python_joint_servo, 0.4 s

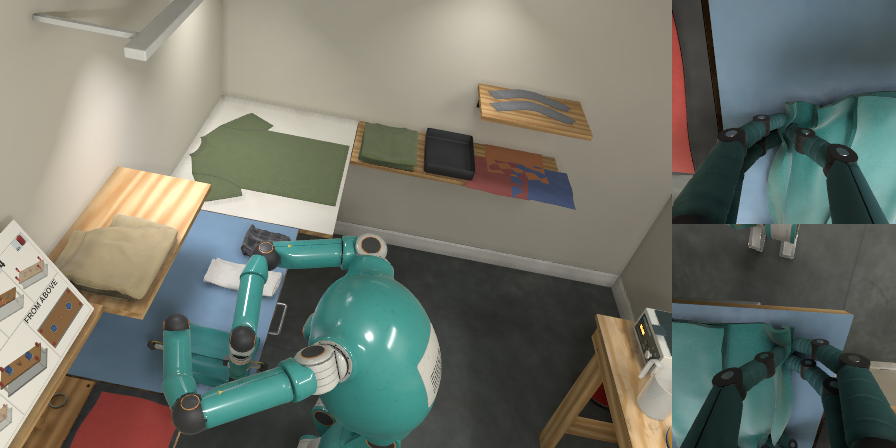R joints 117 3 -82 87 84 -86 1, 325 189 818, 8 -3 -100, -30 95 -5, 2, tips 0 -7 145, 12 17 145, -12 8 148. L joints 89 71 -67 108 -96 79 -21, 508 224 818, 8 -4 -100, 18 -98 6, 0, tips 0 9 146, 12 -6 147, -12 -8 146. Torso joints 402. Base. Camera -113 1119 2351, 17 -75 -64, -94 -33 13
right.servo_j([2.034, 0.060, -1.425, 1.523, 1.465, -1.500, 0.022])
right.gripper.move(0.002)
right.move_thumb(0.000, -0.007, 0.145)
right.move_index(0.012, 0.017, 0.145)
right.move_middle(-0.012, 0.008, 0.148)
left.servo_j([1.560, 1.243, -1.173, 1.887, -1.683, 1.379, -0.371])
left.gripper.move(0.000)
left.move_thumb(0.000, 0.009, 0.146)
left.move_index(0.012, -0.006, 0.147)
left.move_middle(-0.012, -0.008, 0.146)
torso.move(0.402)
base.move(0.000, 0.000, 0.000)

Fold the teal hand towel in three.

right.servo_j([2.050, 0.122, -1.394, 1.621, 1.452, -1.502, 0.080])
right.gripper.move(0.000)
right.move_thumb(0.000, 0.008, 0.138)
right.move_index(0.012, 0.012, 0.143)
right.move_middle(-0.012, -0.007, 0.141)
left.servo_j([1.608, 1.235, -1.176, 1.968, -1.772, 1.427, -0.267])
left.move_thumb(0.000, -0.007, 0.138)
left.move_index(0.012, 0.009, 0.141)
left.move_middle(-0.012, 0.003, 0.141)
